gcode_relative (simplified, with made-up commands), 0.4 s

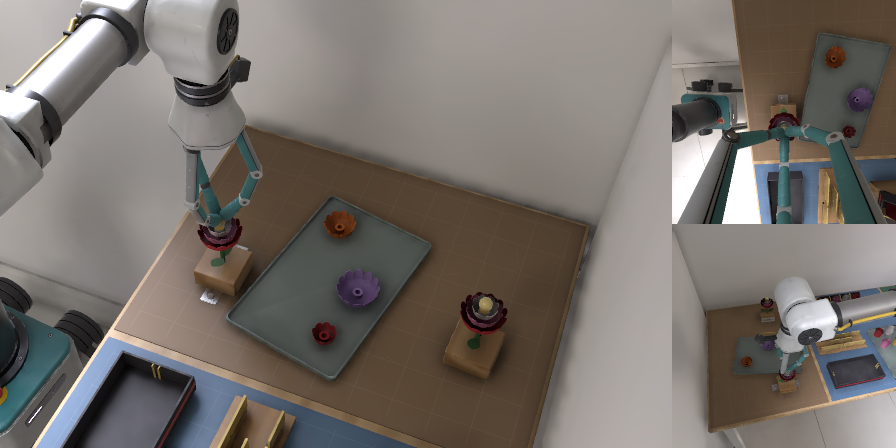R 487 107 930, 0 0 -100, 89 -47 0, 0, tips 0 -5 200, 6 4 200, -6 4 200. Camera 923 -502 1787, -26 59 -76, 90 44 3

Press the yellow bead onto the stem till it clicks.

G91 G1 X-0.1 Y-0.7 Z-7.4 A0.0 B0.0 C0.0 S0.0
